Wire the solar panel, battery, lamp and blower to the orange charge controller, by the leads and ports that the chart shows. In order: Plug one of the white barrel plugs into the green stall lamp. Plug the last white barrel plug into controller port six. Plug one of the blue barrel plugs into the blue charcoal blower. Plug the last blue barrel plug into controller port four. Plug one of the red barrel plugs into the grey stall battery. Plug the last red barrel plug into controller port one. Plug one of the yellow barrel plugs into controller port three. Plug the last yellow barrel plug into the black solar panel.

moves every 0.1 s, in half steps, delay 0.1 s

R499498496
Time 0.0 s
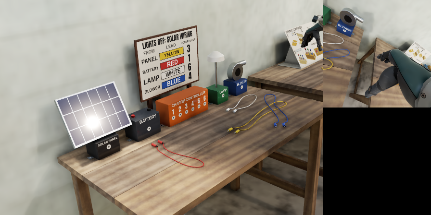C522 R692618719500600499460501591096t515488623i521606624m504606625r487607622l472604602e766609664

Rm500498500
Ri498500500m500481499r500489501l500498501
Ri496500500m500456485r500458494l502476507
Ri495500500m502444462r502436467l506446496
Ri496500500m502457456r503447447l507438468
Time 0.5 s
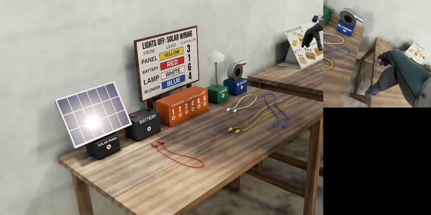C522 R692618719500600499460501591087t515488623i518605624m504574618r487580621l473591608e767609664

Rm502481467r502475452l504460454
Rm501495486
Rm500499493l501500485
Rm500500495r500500498l501500497
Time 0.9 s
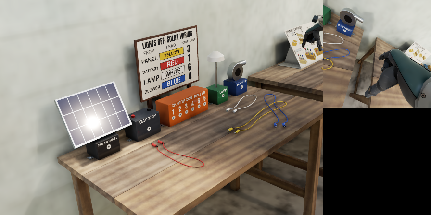C522 R692618719500600499460501591072t515488623i515605624m506544578r490540568l478539564e767609664

Rl501500498 B502503504
B508510514
R496500498l500500498 B515521529
Rl500500498 B523531544
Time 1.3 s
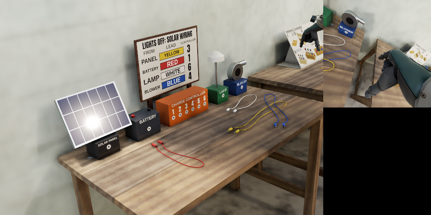C522 R686618719499600499458500591072t515488623i515605624m506544574r490540567l479539562e763609665

B529541557
B533548566
B536554573
B537556577
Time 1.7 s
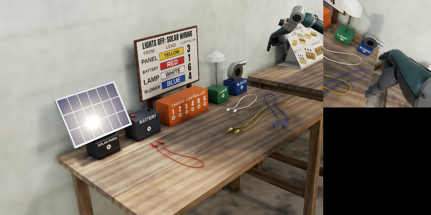C522 R636618716500600499443501582072t515488623i515605624m506544574r490540567l478539560e726609675

B537556577
B536554575
B534551569
B530544561
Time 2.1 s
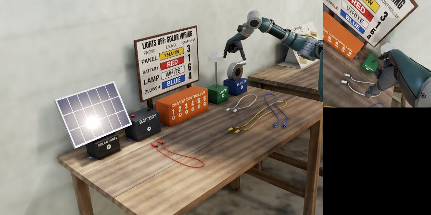C522 R576618698500600499426501568072t515488623i515605624m506544574r490540567l478539560e673609678

B525536550
B518526537
B511516522
hold
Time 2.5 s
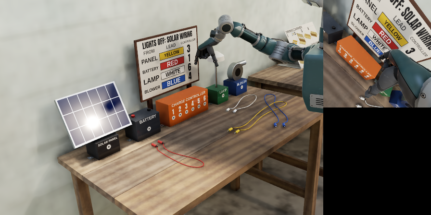C522 R540618680501600499418501557072t515488623i515605624m506544574r490540567l478539560e636609673

hold
hold
hold
hold
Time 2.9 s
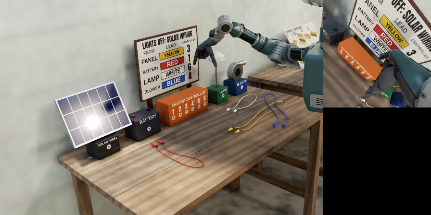C522 R541618680500600499418501557072t515488623i515605624m506544574r490540567l478539560e633609672

hold
hold
hold
hold
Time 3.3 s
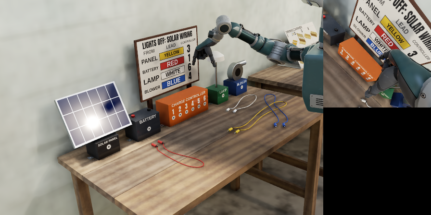C522 R539618680500600499418501557072t515488623i515605624m506544574r490540567l478539560e632609672

R500494497
R499482496e499482498
R499464496e500464500
R501448494e500454500
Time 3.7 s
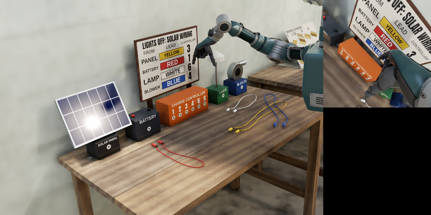C522 R539616680500600499418501557072t515488623i515605624m506544574r490540567l478539560e632608672

R502444496e497454500
R500450497e497456500
R500458497e500458500
R500458497e500460500
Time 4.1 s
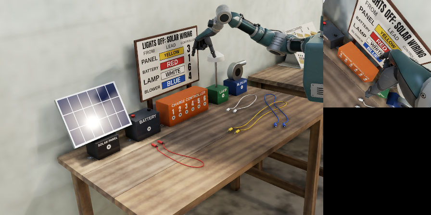C522 R539605679500600499418501557072t515488623i515605624m506544574r490540567l478539560e631598672

R500458497e500462500
R500462497e500466500
R502468496e500468500
R502468496e502468499
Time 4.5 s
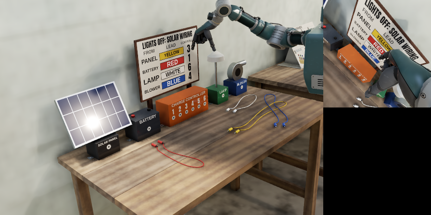C522 R539597680500600499418501557072t515488623i515605624m506544574r490540567l478539560e631590672

R502472496e504468499
hold
hold
hold
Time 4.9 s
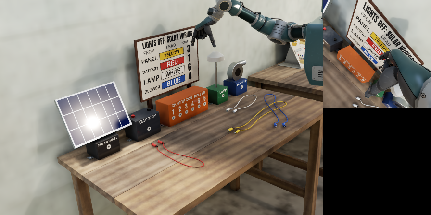C522 R540593679500600499418501557072t515488623i515605624m506544574r490540567l478539560e632584672

hold
hold
R506512495498498501500t500503501i500492502
R515532496497498502500t500509501i500486501
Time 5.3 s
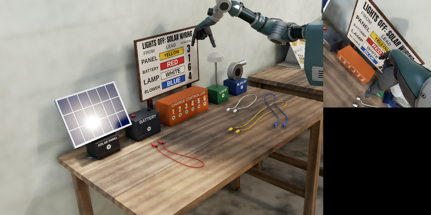C522 R540593679500600499418501557072t515488623i515605624m506544574r490540567l478539560e632585672

R534562505495498504500t500511501i500484498
R551584514492500506500t500511501i500488494
R563604518490500507500t500509498i500489486
R566610518489500508500t500511492i501489485
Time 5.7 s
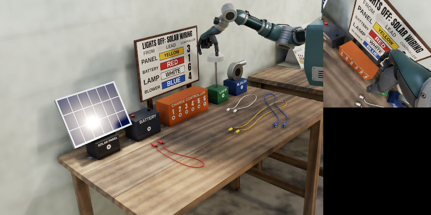C522 R547608681497600495417501556051t515500625i516586621m506544574r490540567l478539560e642592673

R565612516489500508500t500512485i501490488
R563610518489502508500t500511484i501490495e601524492
R563612518490502507500t501510489i501491499e594514489
R563612518490500507500t501512495i500495500e586508485
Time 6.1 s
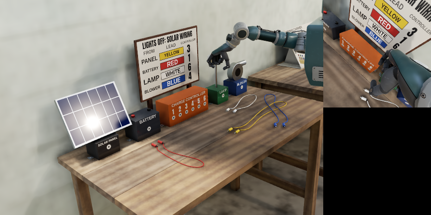C522 R560631685491599487418500557029t516515609i517572607m506544574r490540567l478539560e663600672

R564614515490500507500t501510498i500495500
R563614518489502508500t500504499i500499499r500500499
R563614518489502508500t500503498i501493497m500500498r500501498l501500498
R562612519490502507500t500498500i500499500m500500501r500501500l501500499
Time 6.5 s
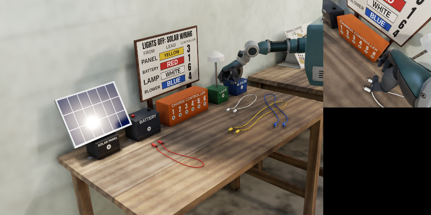C522 R573654689486597480418500557016t517525606i517567607m506544574r490540566l478539560e679601669

R559608516490502507500t501502500m500500501
R555600514492502506500t500503500i500498500m500500501r500500501
R543576510494502505500t501511497i502490496m500500497r500500497l500501498
R529550506495500504500t500501500i500500501m500500501r500499500l500500501
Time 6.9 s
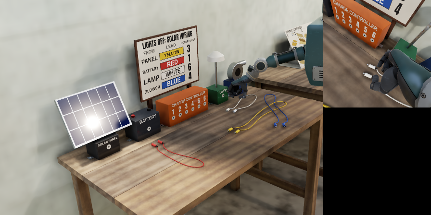C522 R585676693481595474418500558013t517527606i518565607m506544574r490541566l479539559e687604665

R513524500t500499501m500500501l500500501
Rt500496502r500500502
hold
R500498497
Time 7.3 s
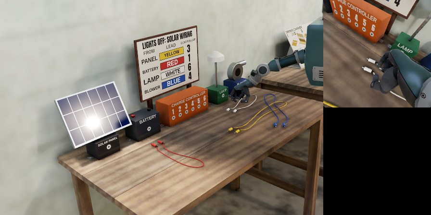C522 R587681694480594472418500558012t517528606i518566608m506544574r490540566l479539560e688605664

hold
hold
R495506494
R487516490
R481528484500502500500
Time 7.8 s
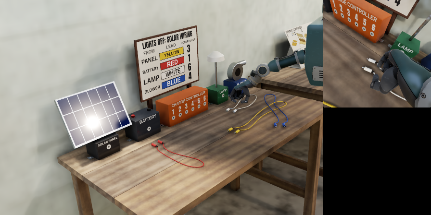C522 R587682693480594472418500558012t517528606i518566608m506544574r490540566l479539560e687606664

R477536482
R484538485502502499500
R492532489502502499500
R500524493
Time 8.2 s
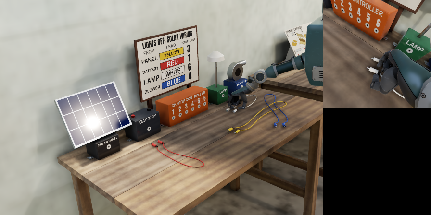C522 R583689691480594472419500559012t517528606i518566608m506544574r490540566l479539560e683612663

R502518493
R504510495
R504506495
hold
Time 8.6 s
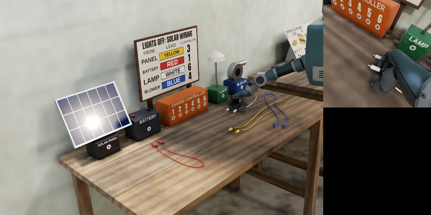C522 R583693690480594473419500559012t517528606i518566608m506544574r490540566l479539560e682614662

hold
hold
Ri500501499
Rt500505500i500495500
R502504496
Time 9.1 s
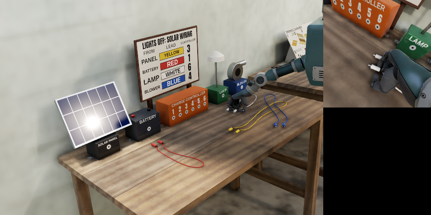C522 R583693690480594473419500559012t518528606i518566608m506544574r490540566l479539560e682614662

hold
R499502496i501495500
Ri501495500
Rt500501500i501495500
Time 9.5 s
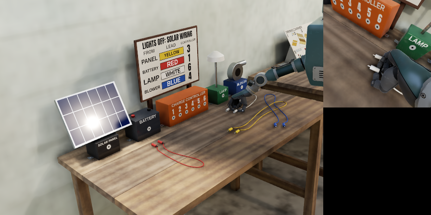C522 R583693690480594473419500559005t518532606i518561608m506543574r490540566l479539560e682614662

Rt499503500i500495500
Rt500499500i500499500
R501498494t500502499i500497498m500500499r500500499l500500499
R502494496t501505497i501494496m500500497r500500497l501500497
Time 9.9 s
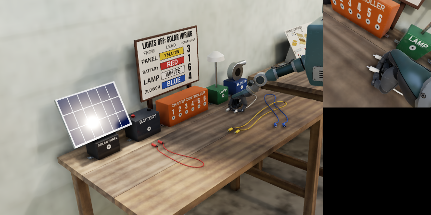C522 R583693690480594473419500559002t518533606i518557608m506543574r490540566l479539560e682614662

R502486496t501508497i501493496
R502476496t501504498i501496498m500500497r500500497
R502464499500504500500t500503499i501497499m500500497r500500497l501500497
R503452508500510500500m500500497
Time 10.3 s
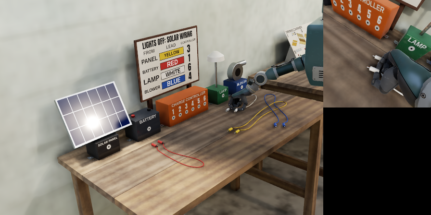C522 R583691690480594473419500559001t518534605i519556607m506544571r490540563l479539557e683613662

R506448518499522498500m500500497r500500497
R511452524499536498500m500500497r500500497l500500498
R509462526497546500500
R508472524497552500500i500496498m500500497r500501498l500501498e512504493
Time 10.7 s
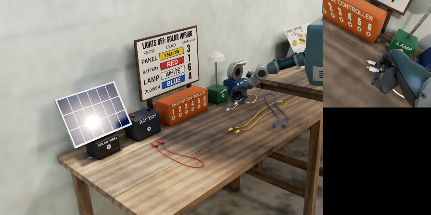C522 R584681694477594475429501571001t518534606i519557608m506544567r490540560l479539554e687608663

R508484521499554498500i500495498m500501498
R507490520500556500500t500504498i500495497m500501498r500501498
R506494515500556500500t500505498i501494497m500501498l500501499
R507496512500556500500t501506497i502493496r499501498
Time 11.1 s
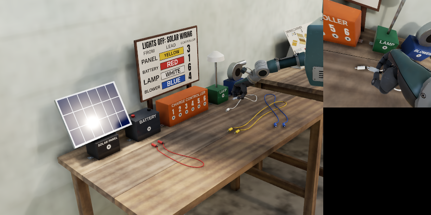C522 R586677700470594484460502592001t518534606i518557608m506544564r490541558l479540553e688612661

R506500511500556500500t501507497l500501499
R504504509499556498500i501492496r500501499l500501499
R503506510499554498500t501508497i501491496r500502499
R503504510500554500500t501509496e456536485
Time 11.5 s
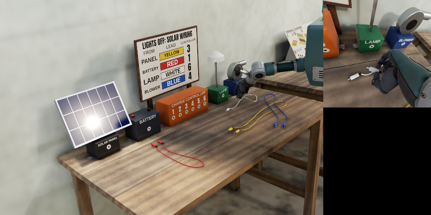C522 R587677703466594497499503600001t518535606i519556608m506545563r490542556l478541551e684621657

R503506508500554500500e452534486
R502506506500554500500e446534485
R502508506497554500500
R502508506497556500500
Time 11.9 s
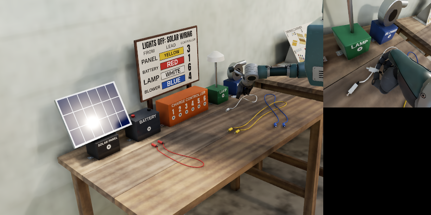C522 R588678706467594510537503593001t517535606i520556608m506545563r490543556l478542551e674628653

R499508508500552500500t501508496i500493496
R496508511502546499500t501507497i500494497
R489510518500536500500t501506497i500495497
R479510526500522500500t501504498i501497498
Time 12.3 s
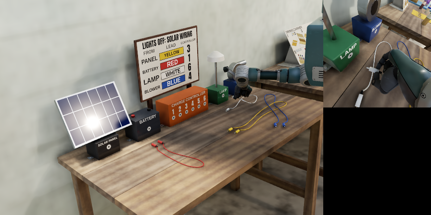C522 R588680709472594520568504574001t517534606i519556608m506545563r490543556l478542551e661634650

R476510528500512500500r500500501
R480506523i501496498m500500501l500500501
R487502512
R495500504
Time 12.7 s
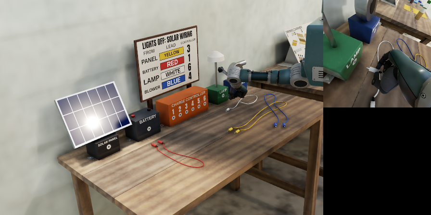C522 R584683715475594523576504565001t518534606i519556608m506545563r490543556l478542551e651634650

hold
Rl501499500
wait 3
R502496496
hold
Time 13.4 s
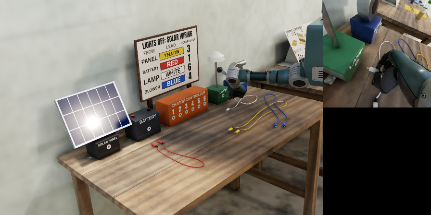C522 R583683715475594523575504565001t518534606i519556608m506545564r490543557l479541552e650633650

R502498496
hold
hold
R494498505500502500500
R487496512499506498500
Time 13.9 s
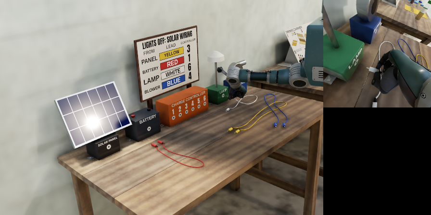C522 R583683715475594523575504565001t518534606i519556608m506545564r490543557l479541552e651633650

R483496518499508498500
R485496516502508499500
R487498512502506499500
R490498510
